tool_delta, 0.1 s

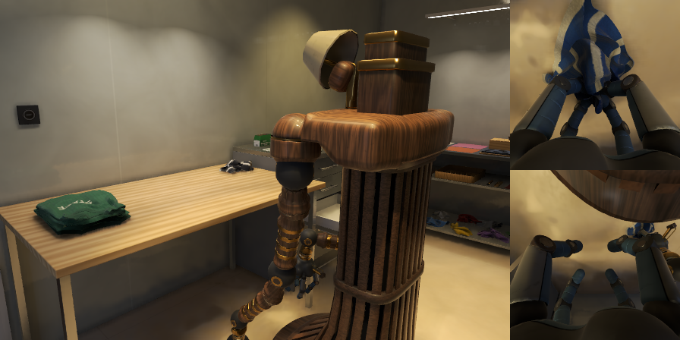R 208 940 1559, -13 98 12, -99 -13 -2, 70, tips 0 -45 179, 45 0 179, 0 45 179, -45 0 179. L -87 1291 1457, -6 99 10, -25 9 -97, 9, tips 0 15 173, 13 0 171, 0 -14 171, -10 4 170. Base. Camera 1319, 0 22 98, 100 0 0

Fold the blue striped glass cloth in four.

R500500500500500500501t500500500i500500500m500500500r500500500 L501500499500500500491t500482487i472500480m500528480r524497482 B500500500
